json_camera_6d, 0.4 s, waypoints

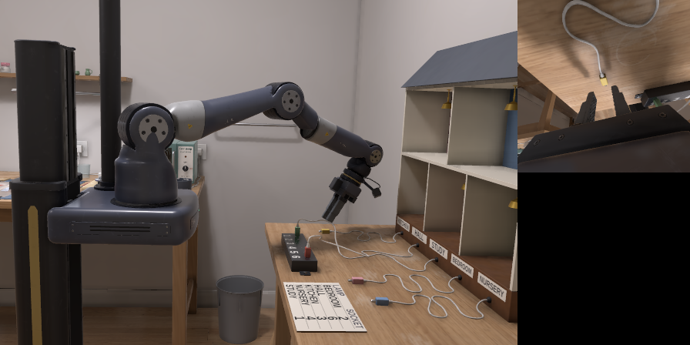R 209 133 1424, -52 85 4, 16 15 -98, 31. Base. Camera 1158, 3 -99 -14
{"arm": {"position": [0.209, 0.133, 1.424], "rotation": [0.839, 0.501, 0.212, 0.159, 0.148, -0.976], "gripper": 0.031}, "base": [0.000, 0.000, 0.000]}

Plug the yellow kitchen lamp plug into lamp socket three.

{"arm": {"position": [0.208, 0.167, 1.424], "rotation": [0.840, 0.507, 0.192, 0.136, 0.145, -0.980], "gripper": 0.026}, "base": [0.000, 0.000, 0.000]}
